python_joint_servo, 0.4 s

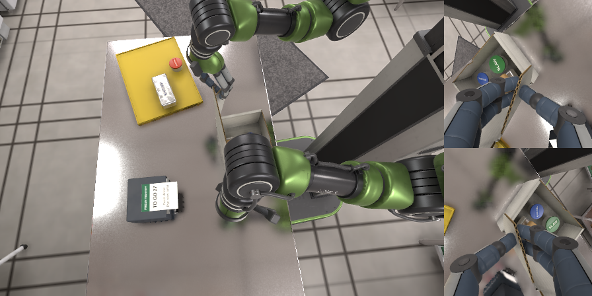R joints -13 -3 116 -17 -103 -129, 401 -137 190, -29 22 -93, -67 65 36, 0, tips 0 -9 145, 12 4 146, -12 7 146. L joints -12 -5 117 -17 -103 -128, 396 144 190, -28 -23 -93, 65 67 -36, 0, tips 0 9 144, 12 -5 145, -12 -8 146. Torso joints 794. Base. Camera 472 235 764, -7 -34 -94, -98 18 1
right.servo_j([-0.232, -0.060, 2.026, -0.303, -1.801, -2.248])
right.gripper.move(0.000)
right.move_thumb(0.000, -0.009, 0.145)
right.move_index(0.012, 0.004, 0.146)
right.move_middle(-0.012, 0.007, 0.146)
left.servo_j([-0.218, -0.080, 2.047, -0.304, -1.803, -2.239])
left.gripper.move(0.000)
left.move_thumb(0.000, 0.009, 0.144)
left.move_index(0.012, -0.005, 0.145)
left.move_middle(-0.012, -0.008, 0.146)
torso.move(0.794)
base.move(0.000, 0.000, 0.000)

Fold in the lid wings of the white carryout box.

right.servo_j([-0.267, -0.131, 2.093, -0.344, -1.881, -1.820])
right.move_thumb(0.000, 0.005, 0.138)
right.move_index(0.012, -0.005, 0.141)
right.move_middle(-0.012, -0.005, 0.140)
left.servo_j([-0.253, -0.151, 2.113, -0.344, -1.882, -1.809])
left.move_thumb(0.000, -0.004, 0.138)
left.move_index(0.012, 0.003, 0.141)
left.move_middle(-0.012, 0.002, 0.141)
